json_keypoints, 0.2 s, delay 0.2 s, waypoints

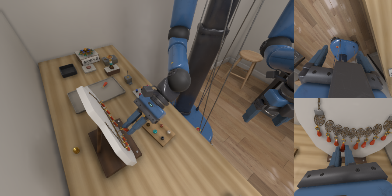R 552 -362 110, 55 -62 -56, -64 -74 21, 16. L 451 96 121, 0 0 -100, 0 -100 0, 94. Base. Camera 773 -291 509, -67 -6 -74, -13 99 4
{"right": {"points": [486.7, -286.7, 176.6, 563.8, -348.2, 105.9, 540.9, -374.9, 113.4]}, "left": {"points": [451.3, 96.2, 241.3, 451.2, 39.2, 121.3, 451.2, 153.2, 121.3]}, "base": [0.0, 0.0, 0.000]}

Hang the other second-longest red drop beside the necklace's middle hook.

{"right": {"points": [491.8, -291.8, 170.5, 563.5, -359.6, 101.5, 550.7, -374.4, 105.8]}, "left": {"points": [450.8, 96.3, 241.7, 450.8, 39.3, 121.7, 450.8, 153.3, 121.7]}, "base": [0.4, 0.5, 0.001]}
